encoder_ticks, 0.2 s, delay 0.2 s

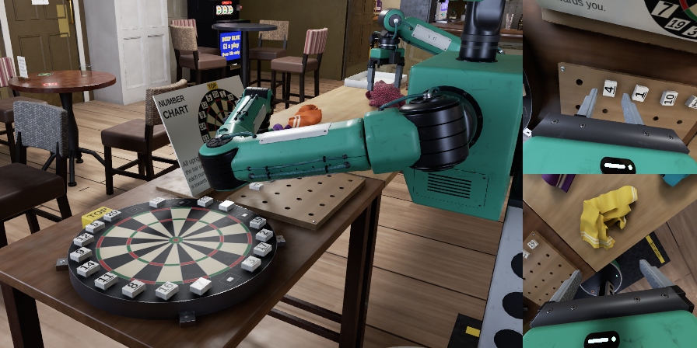R joints 103 91 -78 122 -76 112 -118, 392 -479 252, -1 0 -100, -48 -88 0, 110. L joints 74 15 -77 90 74 -99 71, 597 -5 52, 0 1 -100, 0 -100 -1, 46. Torso joints 573. Base. Camera -64 1085 545, 47 -80 -37, -86 -52 2
3225,3083,1165,3434,1183,3317,707,110,2895,2222,1177,3067,2891,924,2858,46,573,0,0,2048

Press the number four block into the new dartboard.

3225,3083,1165,3434,1183,3317,707,110,2889,2225,1176,3067,2886,931,2860,46,574,0,0,2048
